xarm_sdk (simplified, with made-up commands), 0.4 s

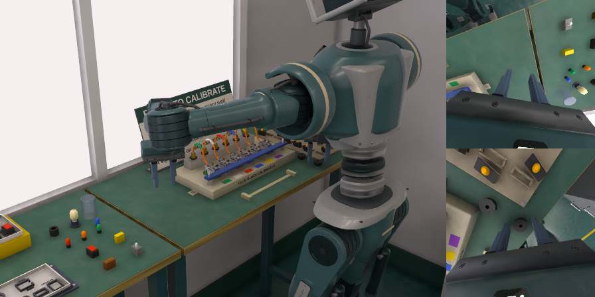R 279 -241 17, 0 0 -100, -71 -70 0, 46. L 369 359 126, -1 0 -100, 50 87 0, 36. Base. Camera -692 1211 849, 64 -65 -42, -71 -70 0
right.set_servo_cartesian([278.9, -240.9, 17.2, -179.8, -0.1, -45.2])
right.set_gripper_position(352)
left.set_servo_cartesian([369.3, 358.6, 125.7, -179.9, -0.4, 149.9])
left.set_gripper_position(275)
base.move(0.0, 0.0, 0.0)

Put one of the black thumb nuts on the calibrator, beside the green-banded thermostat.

right.set_servo_cartesian([278.9, -240.9, 8.8, -179.7, -0.2, -45.2])
right.set_gripper_position(175)
left.set_servo_cartesian([369.3, 358.6, 125.8, -179.9, -0.4, 149.9])
